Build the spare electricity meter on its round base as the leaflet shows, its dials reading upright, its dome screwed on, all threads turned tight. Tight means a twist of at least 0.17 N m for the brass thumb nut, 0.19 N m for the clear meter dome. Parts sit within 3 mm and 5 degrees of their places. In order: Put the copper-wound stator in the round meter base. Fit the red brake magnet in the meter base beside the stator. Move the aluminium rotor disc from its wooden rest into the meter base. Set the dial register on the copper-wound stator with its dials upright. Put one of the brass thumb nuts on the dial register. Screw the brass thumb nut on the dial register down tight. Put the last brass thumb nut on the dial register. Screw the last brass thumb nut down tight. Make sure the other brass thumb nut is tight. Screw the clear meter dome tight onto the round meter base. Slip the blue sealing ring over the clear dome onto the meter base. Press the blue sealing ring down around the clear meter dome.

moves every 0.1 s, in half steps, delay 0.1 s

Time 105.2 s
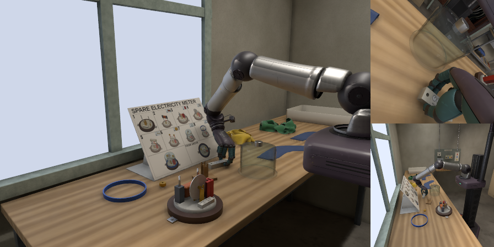C513 R542606535485599498553507415023t515528624i524565625m506565625r490540562l479539556e553505487

Rr500500497l500500498
R501500499r500500497l500500498
hold
Rr500501498l500501498
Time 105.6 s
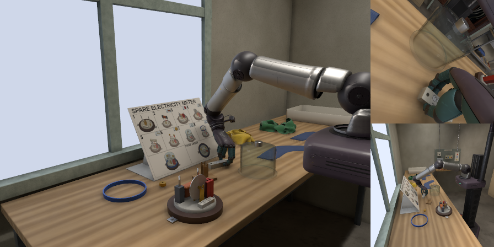C513 R542607535485599498553507415022t515528624i523565625m506565625r490540558l479539553e553505487

R500488494500504500500
R497468486500510500500
R488448469500526500500t502524492r499501499l500501499
R477436448501546501500
R468436429500562500500
